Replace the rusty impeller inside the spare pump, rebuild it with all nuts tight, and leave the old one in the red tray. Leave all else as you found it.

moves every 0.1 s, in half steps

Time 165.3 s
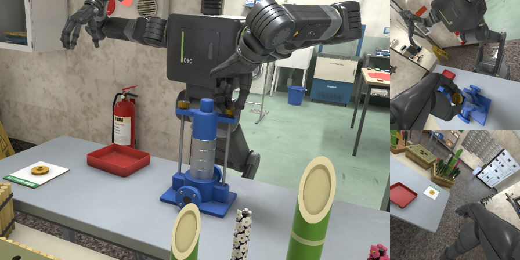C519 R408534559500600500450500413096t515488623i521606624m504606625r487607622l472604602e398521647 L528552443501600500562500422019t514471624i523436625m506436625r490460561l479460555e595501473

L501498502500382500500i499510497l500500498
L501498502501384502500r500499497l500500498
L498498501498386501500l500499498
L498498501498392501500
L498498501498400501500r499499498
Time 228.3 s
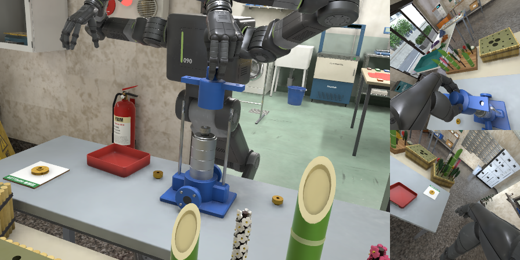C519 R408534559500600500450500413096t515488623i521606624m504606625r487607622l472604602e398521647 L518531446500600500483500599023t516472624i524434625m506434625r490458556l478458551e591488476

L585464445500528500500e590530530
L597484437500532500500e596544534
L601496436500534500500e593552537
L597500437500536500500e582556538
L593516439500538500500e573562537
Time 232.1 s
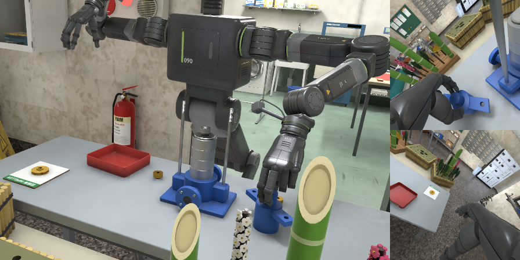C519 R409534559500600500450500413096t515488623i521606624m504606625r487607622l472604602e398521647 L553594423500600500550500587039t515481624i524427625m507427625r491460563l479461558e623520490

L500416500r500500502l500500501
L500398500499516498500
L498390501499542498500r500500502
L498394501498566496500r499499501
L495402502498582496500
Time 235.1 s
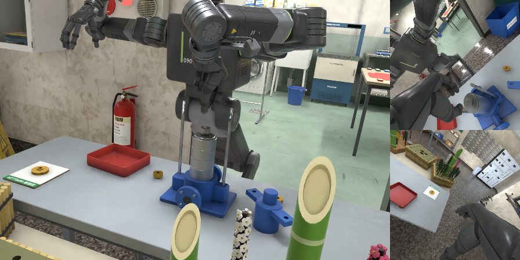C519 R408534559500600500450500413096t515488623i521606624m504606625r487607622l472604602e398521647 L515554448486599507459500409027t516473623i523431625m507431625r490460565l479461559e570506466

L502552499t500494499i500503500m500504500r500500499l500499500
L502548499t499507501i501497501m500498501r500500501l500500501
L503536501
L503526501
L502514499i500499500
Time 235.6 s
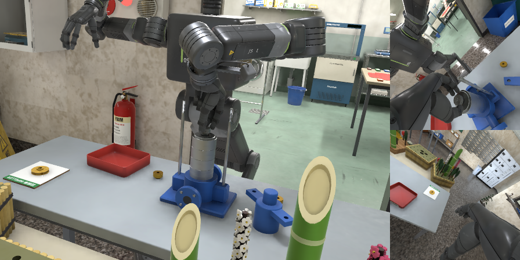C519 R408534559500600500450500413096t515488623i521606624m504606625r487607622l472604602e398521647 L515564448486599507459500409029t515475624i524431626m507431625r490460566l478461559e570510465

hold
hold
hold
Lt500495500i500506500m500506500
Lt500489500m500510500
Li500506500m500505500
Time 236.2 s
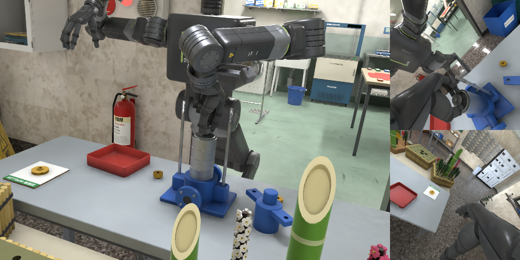C519 R408534559500600500450500413096t515488623i521606624m504606625r487607622l472604602e398521647 L515566448486599507459500409026t515474624i524433626m507433625r490460566l478461560e570511465

Lt500501500i500506500m500505500
Lt501490497i499506498m499506497r500500499l501500499
Lt502478492i498511496m499512494r500500497l501500497
Lt504468487i497514494m499515492
Lr500500497
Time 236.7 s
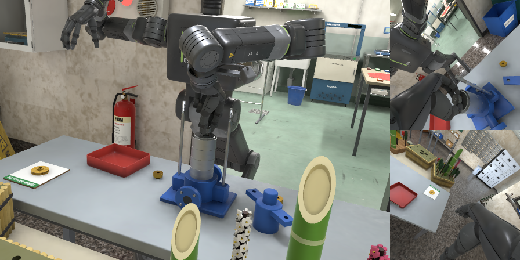C519 R408534559500600500450500413096t515488623i521606624m504606625r487607622l472604602e398521647 L515566448486599507459500409017t515470624i523439625m506438625r490460564l479461557e570511465

L501498502500496500500t502476491i499511496m500512495r500500497l501499497
L501496502500486500500t500479493i499510497m500511496
L501498502500468500500r500500497
L502498504500446500500i498509497r500500497l500500498e542498506
L502498504500422500500
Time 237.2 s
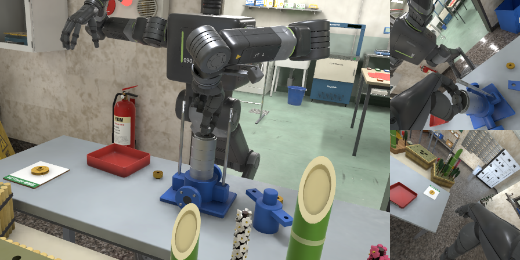C519 R408534559500600500450500413096t515488623i521606624m504606625r487607622l472604602e398521647 L515566448485599504478500403016t514470624i524440625m507437625r490460560l479460554e575511466

L500498504498402501500t503475491i498509497m499514494r500499497l500500498
L498498505499388503500t506472489i498509496m498516492l500499498e601498525
L495496504499382503500t510470487i498509496m498519491
L493496503499380503500t513470488r499499499
L492494501499382503500t516470488i498506498m498520490l500499499e590494545
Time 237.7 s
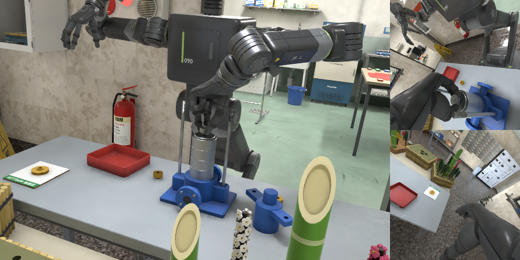C519 R409534559500600500450500413096t515488623i521606624m504606625r487607622l472604602e398522647 L516566449489599490562499422013t505468622i524444623m508435626r490459557l479459552e597511472

L491494500499386503500t518470488r499499499e576488543
L492496497499398503500e553478536
L494496501499406503500t508476491m501516493r500498499
L495498502500414500500t503473489i497514495m502515493e522472521
L495498502500420500500t500472488i497516494
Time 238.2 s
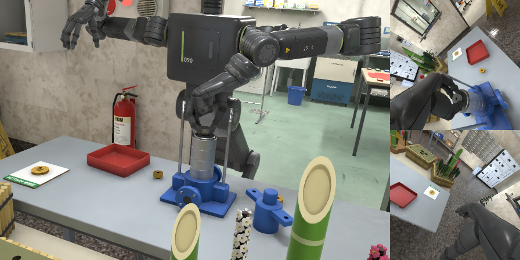C519 R409534559500600500450500413096t515488623i521606624m504606625r487607622l472604602e398521647 L515566449499599484600500495014t519468624i524438625m504439625r490457556l478458551e610506480

L496500502500424500500m501515492e502492504
L496500500500422500500m501516492e495514493
L495498498500418500500e484522483
L497498497499412498500
L496498495499400498500
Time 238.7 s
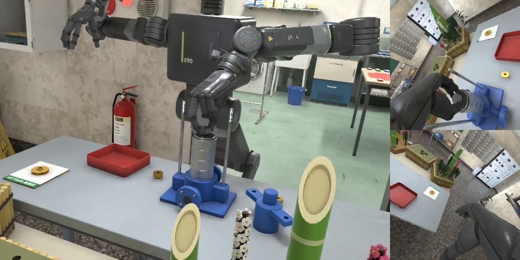C519 R409534559500600500450500413096t515488623i521606624m504606625r487607622l472604602e398521647 L514566449509599488581500559014t516468624i525439625m505438626r490457556l478458551e607507479

L496500495499390498500e412468460
L497498493497384499500
L497498493497382497500
L499498492498380496500e384482466
L500498491501380497500e390490474
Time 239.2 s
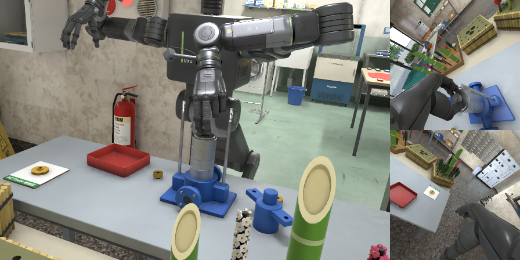C519 R408534559500600500450500413096t515488623i521606624m504606625r487607622l472604602e398521647 L514566449515599500499500600014t516468624i525439625m505438626r490457556l478458551e585501470

L503498492501380497500t502472488i496514495m500517491e393480486
L504500494500380496500e401462498
L506498493500382496500e410462505
L507498495501380497500e420472507
L507498497501380497500e441490504
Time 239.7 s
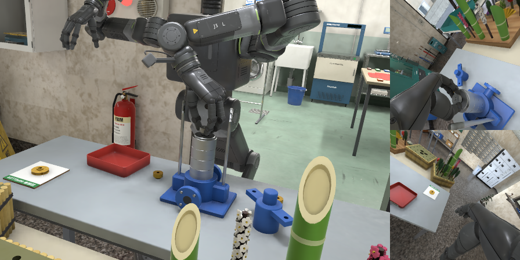C519 R408534559500600500450500413096t515488623i521606624m504606625r487607622l472604602e398521647 L514566448509599512422499563015t515469624i524440625m505438625r490457556l478458551e563495469

L508498499501382497500e450492505
L508498499501390497500e470502502
L507498501500398500500e485504500
L507498501500424500500e492498501
L505498502500460500500
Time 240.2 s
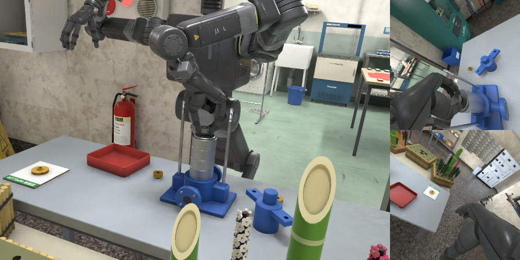C519 R408534559500600500450500413096t515488623i521606624m504606625r487607622l472604602e398522647 L514566448495599515405500470015t515469624i524440625m505438625r490457556l478458551e556494469

hold
hold
Li497512495
L503498501500504500500t501486496i499506498m500508496
L503496501500508500500t500501500i500500501m500500501
L503496501500516500500i500499500m500499500
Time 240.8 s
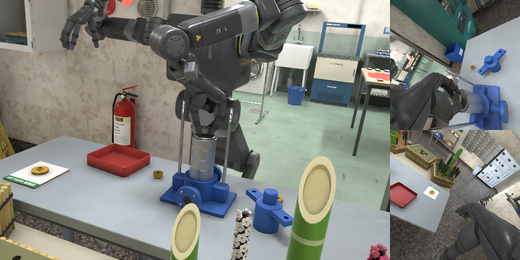C519 R408534559500600500450500413096t515488623i521606624m504606625r487607622l472604602e398521647 L514566448495599514406500466016t515469624i524440625m505437626r490457556l478458551e555494470

L503496501502530499500t500501500i500498500m500498500
L502496499501564502500t500501499i500498499m500498499
L500496500501598502500t499502500i500497500m500497500e505470511
L498494501500618500500t499504500i500495500m501496500r500501502l500501501
L499494503499622498500i499495500r500502506l500502505
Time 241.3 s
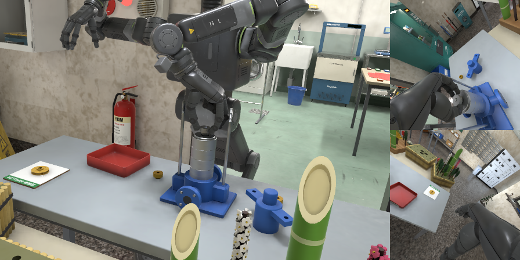C519 R408534559500600500450500413096t515488623i521606624m504606625r487607622l472604602e398521647 L514565448504599515403500525025t515474624i524435625m505433626r490457556l478459551e556489471

L499496503500622500500t500502500r500501505l500501504e549470511
L501498502500622500500r500501503l501501506
L501498502500622500500r500502504e586504501
L499498503500622500500t500499500l501501504e607534494
L499498503501622502500l500500502
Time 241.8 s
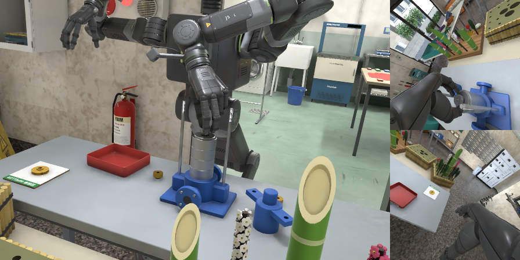C519 R408534559500600500450500413096t515488623i521606624m504606625r487607622l472604602e398521647 L514564448516599505472500596029t515476624i524432625m506431626r490460563l479461558e574488472

L501498502501622502500r500500502
L502498504501622502500l500500501
L503500503500620500500e624562528
L505500502498610501500r500499501
L506500499501598502500
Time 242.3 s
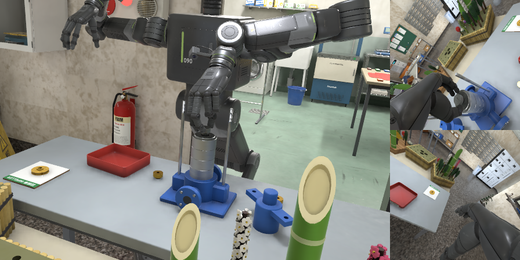C519 R408534559500600500450500413096t515488623i521606624m504606625r487607622l472604602e398521647 L514564449513599489566500575028t515475624i524432625m506431626r490460565l478461560e602500477

L504500498501590502500
L502500499503584501500e534518518
L502500499500582500500
L501498497500580500500
L503500497500580500500
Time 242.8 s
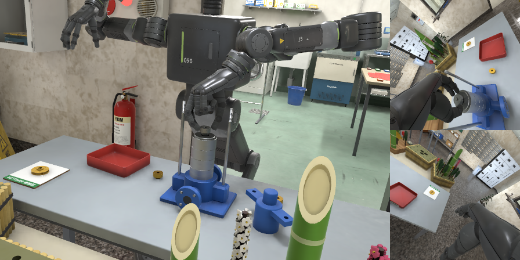C519 R408534559500600500450500413096t515488623i521606624m504606625r487607622l472604602e398521647 L514564449503599484599499512028t515475624i524432625m506431626r490460566l478461560e610505481

L503500497501580502500
L502500499501586502500
L502500499500596500500
L502500499500608500500e437510462
L502502499500616500500
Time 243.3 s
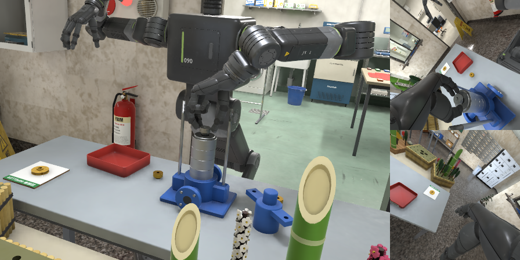C519 R409534559500600500450500413096t515488623i521606624m504606625r487607622l472604602e398521647 L515564449491599487580499441028t515475624i524432625m506431626r490460566l478461560e603510475

L501502497500620500500
L501502497500622500500e392504458
L501502497500624500500
L501504497500624500500e391494476
L501504497499614498500
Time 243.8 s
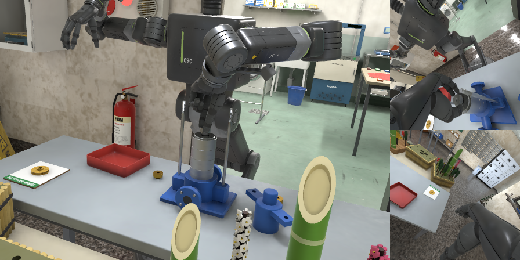C519 R408534559500600500450500413096t515488623i521606624m504606625r487607622l472604602e398521647 L515565449483599500501500400028t515475624i524432625m506431626r490460566l478461560e578511466

L501502497499576498500
L502502499498536496500
hold
hold
hold
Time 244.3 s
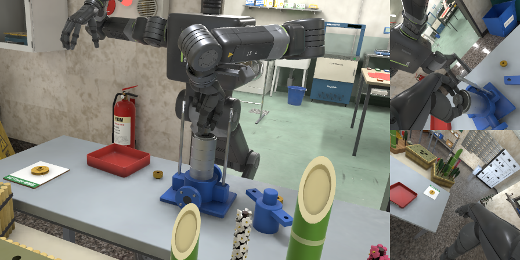C519 R408534559500600500450500413096t515488623i521606624m504606625r487607622l472604602e398521647 L515565449486599507458500409028t515475624i524432625m506431626r490460566l478461560e570511465

hold
Lt500498500i500501500m500504499
L502498499500498500500t500496500i500503500m500506499
L502498499500496500500
L502498499500492500500t500496500i500503500m500505500
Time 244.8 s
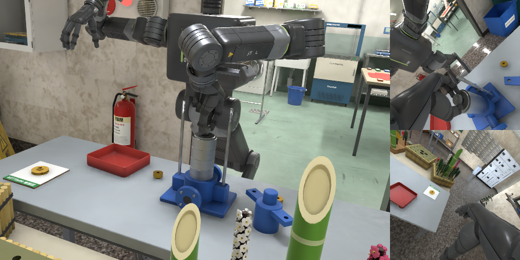C519 R408534559500600500450500413096t515488623i521606624m504606625r487607622l472604602e398521647 L515565449486599507460500408022t515472624i524434625m506436625r490460566l478461560e570511465

L503500501500478500500t500501500i500503500m501500500
L503500501498456501500i500503500e534500502
L503500501498424501500i500503501
L503498501498398501500t501495499i499500500m500502499e589496518
L502498504501384502500t501487497i499504498m499506498r500500498l501500498
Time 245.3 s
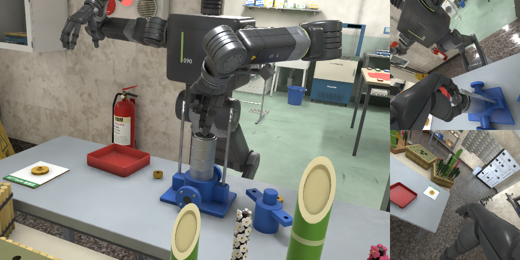C519 R408534559500600500450500413096t515488623i521606624m504606625r487607622l472604602e398522647 L515566449485599498505499400021t515473624i524436626m507436625r490460566l478461560e581511467

L502498504501380502500t502480494i499507497m499510496r500500497l501500497
L499498503501378502500t502480494i499509497m499511496e607498540
L497496503501380502500m499511496r500500497l501500497
L496496502499388503500r500500497e579486544
L496496502499396503500t501485495i499506498m500510496l500500498e559476539
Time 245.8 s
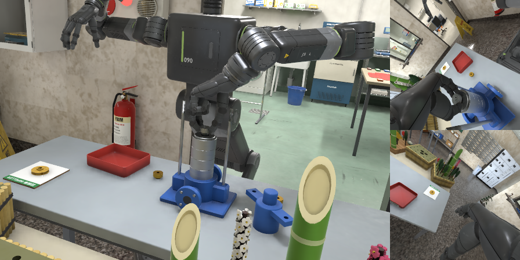C519 R409534559500600500450500413096t515488623i521606624m504606625r487607622l472604602e398521647 L515566449494599486590499457017t515469624i523438625m506437625r490460561l479461556e604510476

L496496500499406503500t501488497i499504499m500509497r500500497l500500498
L497498499501416502500l500500498
L497498499500422500500r500499497l500499498
L497498499502422499500l500499498
L497498499500422500500e496504495
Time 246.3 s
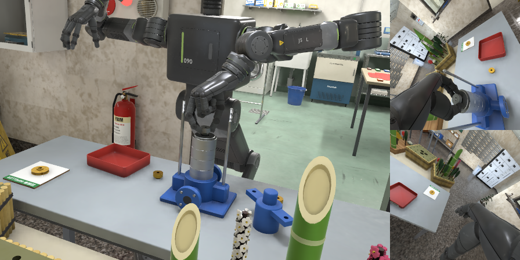C519 R408534559500600500450500413096t515488623i521606624m504606625r487607622l472604602e398522647 L514565449505599485597499525018t515470624i523437625m506437626r490459558l479460553e610504481

L498498496500420500500t500488496r499499498l500499498e487520486
L498498496498414501500t500486495i500506498
L498498495500402500500t500486496m500510496l500499499
L498498495500392500500t500488497i500505499m500509496r500498499
L499498494500386500500i499504499
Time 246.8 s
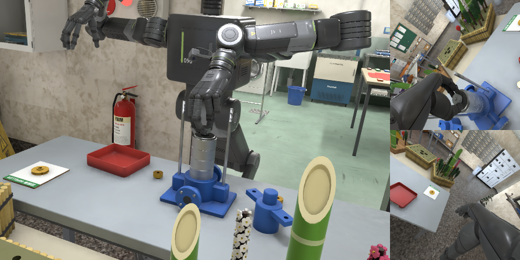C519 R408534559500600500450500413096t515488623i521606624m504606625r487607622l472604602e398522647 L514565449514599493551499586017t515470624i524438625m506437625r490458556l478459551e601505475

L499498494498380501500e391472461
L502498495498378501500
L504498494499378498500
L505498496501378497500t501484495i499504499m500509496e392482484
L505498496501378497500t500487496i499503499e394458499
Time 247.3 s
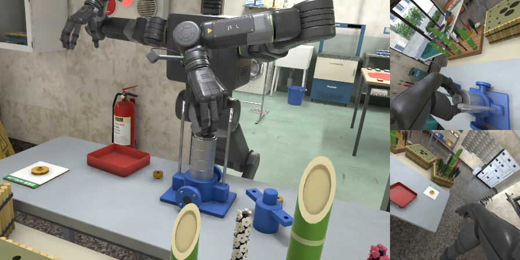C519 R408534559500600500450500413096t515488623i521606624m504606625r487607622l472604602e398521647 L514565448514599506462499593018t514470624i523438625m506437625r490457556l478459551e575500468

L505498498499378498500e411456507
L507498497499378498500e423466510
L508498499500380500500t501486496e445490505
L506498499500382500500t501487496e456494504
L507498501500390500500t501484495i500504499
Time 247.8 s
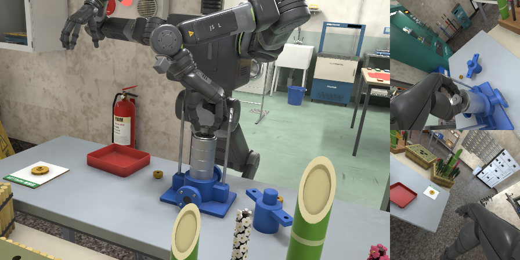C519 R408534559500600500450500413096t515488623i521606624m504606625r487607622l472604602e398521647 L514565448501599516400500507018t514470624i523438625m507437625r490457556l478459551e558494469

L505498502500398500500t501482494i500505498m499510495e483502501
L505498502500426500500t501481493i499506498m499512495e491494504
L503496501500462500500t501482495i499504499m499511496
Lt501485495i499503499m499510496
Lt501487496i499502499m499509496
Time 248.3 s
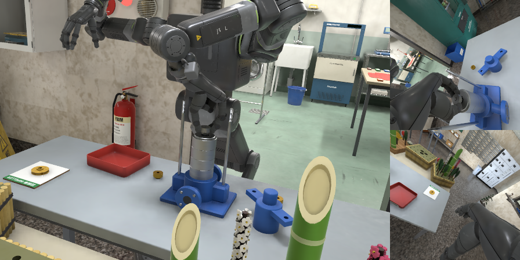C519 R408534559500600500450500413096t515488623i521606624m504606625r487607622l472604602e398522647 L514565448495599515406500465017t514470624i524438625m507437625r490457556l478459551e555494470

hold
Lt501491498i500502500m500507498
L503498501500502500500t500497499i500501500m500502499
L503496501500506500500t500501500i501500500m500499500
L503496501500516500500i500499500m500498500
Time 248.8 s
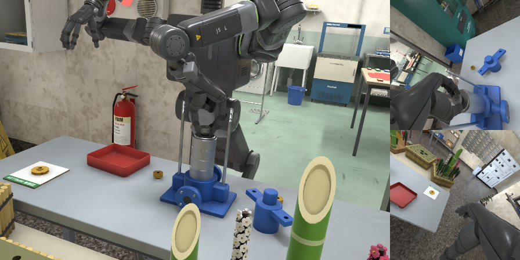C519 R408534559500600500450500413096t515488623i521606624m504606625r487607622l472604602e398522647 L514565448495599515405500468020t515472624i524437625m507436625r490457556l478459551e555494470

L503496501500534500500t499501500i500498500m500498500
L500496500500568500500t499502500i500497500m500497500
L500496500500600500500t499502500e505470511
L498496501500616500500t499502500m500498500
L499494503500620500500t500501500i500499500m500498500r500502502l500501501
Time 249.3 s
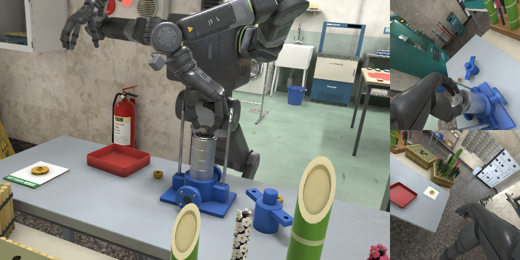C519 R408534559500600500450500413096t515488623i521606624m504606625r487607622l472604602e398521647 L514564448506599515407500537026t514474624i524434625m507432625r490457556l478459551e556489471

L499496503501622502500i500498500r500501504l500501503e551468512
L501496502501624502500r500503505l501503504
L501498502500622500500r500501506l501501506e588506501
L499500503500622500500l500500504e609538493
L501500502500622500500r500500504l500500503
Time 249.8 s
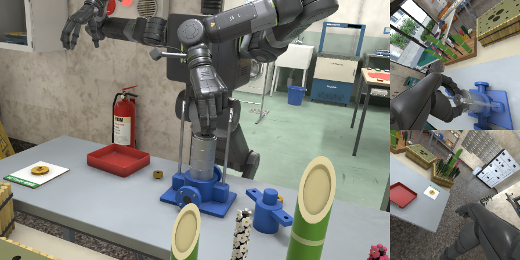C519 R408534559500600500450500413096t515488623i521606624m504606625r487607622l472604602e398521647 L514564449516599503485499599028t514475624i524432625m507431626r490460563l478460557e574487472

L503498501501620502500l500500502
L502496504501622502500r500500502e628556522
L503498503499618503500r500500502l501500501
L504500500498608501500
L504500500501598502500
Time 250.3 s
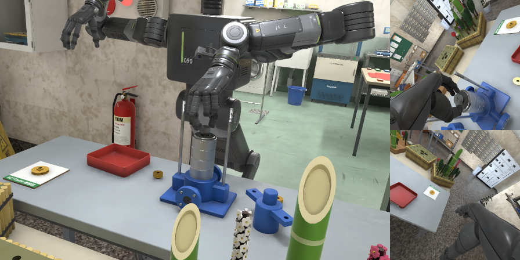C519 R409534559500600500450500413096t515488623i521606624m504606625r487607622l472604602e398521647 L514564449511599488573500568028t514475624i524432625m507431626r490460566l479461559e603500478

L504500498503590501500e548522525
L504500498503584501500
L503500497500580500500
L501500497500578500500
L501500497501580502500
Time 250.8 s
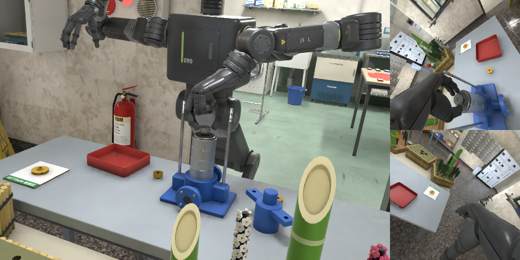C519 R408534559500600500450500413096t515488623i521606624m504606625r487607622l472604602e398521647 L514564449502599485600499505028t514475624i524432625m507431626r490460566l479461559e610505481

L504500498501582502500
L504500498501588502500
L502500499500596500500
L502500499500606500500
L501502497500616500500e417506456
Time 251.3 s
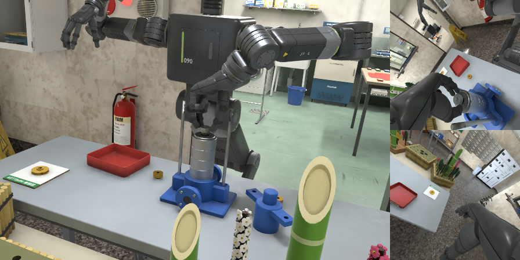C519 R409534559500600500450500413096t515488623i521606624m504606625r487607622l472604602e398521647 L515564449490599489573500432028t514475624i524432625m507431626r490460566l479461559e602510475

L501502497500622500500
L499500498500624500500e393498462
L501502497500622500500
L500502496500622500500e391498476
L500506496499612498500
